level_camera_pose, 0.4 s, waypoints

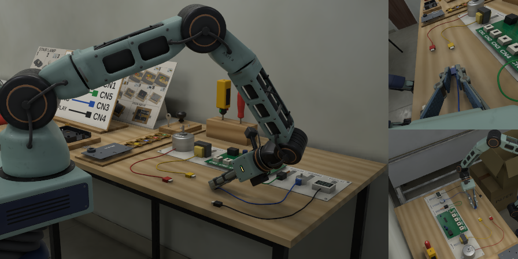R 72 472 1161, -56 57 60, 73 -1 68, 15. Base. Camera 496, 0 27 96, 100 -1 0
R518618540444557560573499568015 B500500500

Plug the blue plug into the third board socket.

R520603548463584539571498571000
